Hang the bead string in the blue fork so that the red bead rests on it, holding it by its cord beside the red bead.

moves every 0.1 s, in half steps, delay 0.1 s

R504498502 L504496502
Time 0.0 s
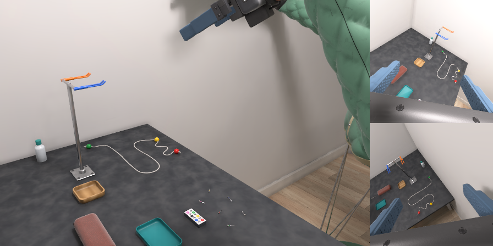C523 R496503565430566471471511595110e621512662 L508516398429552547550491586110e594589316

L501508514500498498500
L495526531499492494500
L491544551499488490500
L488556567497484488500
L487564574497482488500
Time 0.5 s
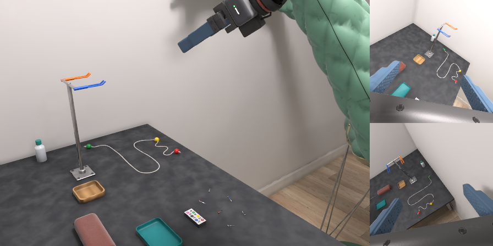C523 R496503565430566471471511595110e621512662 L506524406429556543544489589110e595586315

L485568578497480486500
L488562571499482486500
L491550559499486490500
R504496502 L492542549499488492500
L492542547499488490500
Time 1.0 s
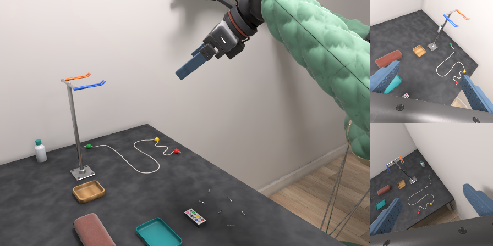C523 R496503565430566471471511595110e621512662 L502540424430565530528487595110e598562310

L492542547499488490500
L494540549499490492500
L493542551499488492500
L491550557499486490500
L488556565499484488500
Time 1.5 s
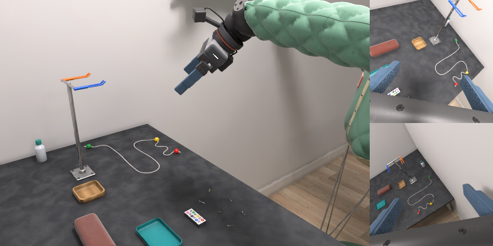C523 R496503565430566471471511595110e621512662 L499553436433571521516486598110e600522314

L489562573499484486500
L487566577499484486500
L487568579499482486500
L487566577499480486460
L489566577499482486460
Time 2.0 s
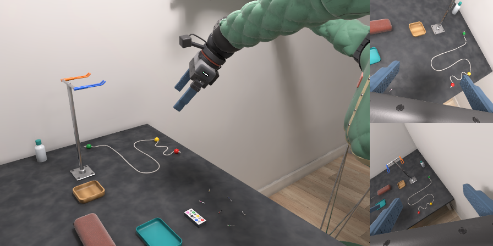C523 R496503565430566471471511595110e620512662 L495571456440579509498487599110e582489339

L489566575499482486460
L489566573499482486462
L489568573499482486500
L488570571499482486500
L490574571499482484500
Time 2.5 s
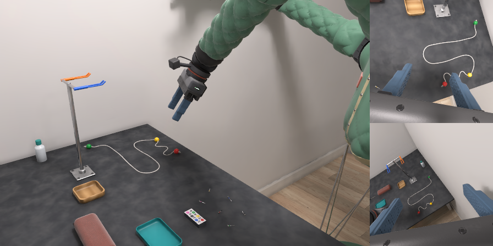C523 R496503566430566471471511595110e621512661 L491590476450587498479491597066e559478371

L490578567499482484500
L489578561499482486500e421544604
L493582555499480488500e416578576
L495584551499482488500e414610548
L494572541499486488500e427612533
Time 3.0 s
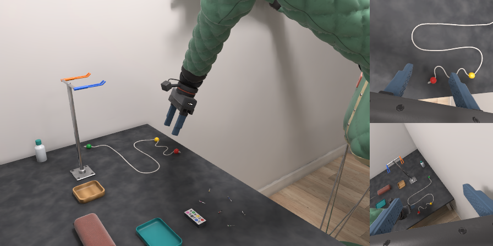C523 R496503566430566471471511595110e621512661 L488612493464592488461497592066e539486397

L495554531499488490500e446592525
L499528516e467558517
Le485528509
L502496500
hold
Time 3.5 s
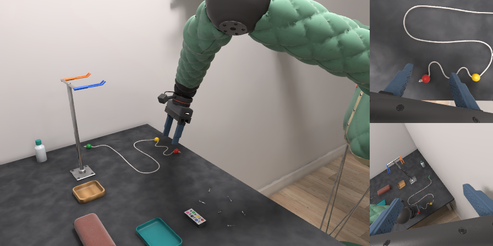C523 R496503565430566471471511595110e621511662 L487622498470594485455500589066e528504401

hold
hold
L502496498
L502494498
hold
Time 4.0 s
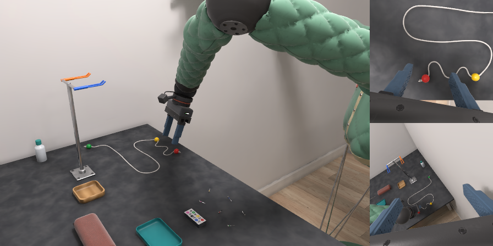C523 R496503566430566471471511595110e621512662 L487622499470594485455500589066e528504401

hold
hold
L502508498500500500460
L502522498500500500460
L500532498500500500460e481536514
L500536498500500500464e479544512
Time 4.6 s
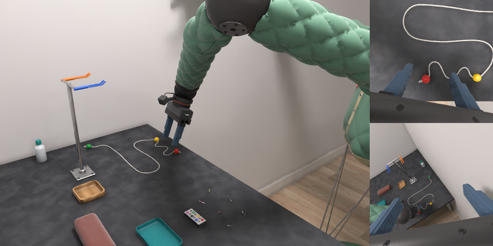C523 R496503566430566471471511595110e621512662 L487624498470594485455500589058e528505402

L502540496e481540512
L502534498e483536514
L502528498e485534511
L502518500e487528511
L502512500e489524511
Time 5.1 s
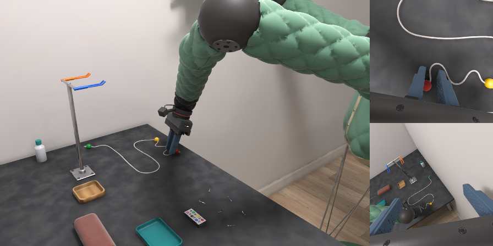C523 R496503566430566471471511595110e621512662 L487634498470594485455500589022e525512402

L502510500e489522511
L502504498
L502502498500500500478
hold
hold
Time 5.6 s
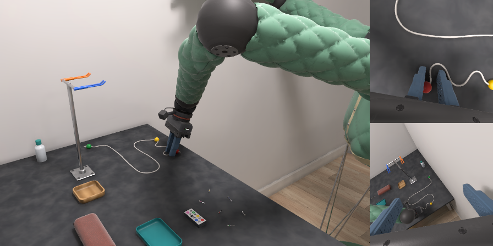C523 R496503566430566471471511595110e621512662 L487636498470594485455500589022e524514403

hold
hold
hold
L502484498
L502464498500498500500
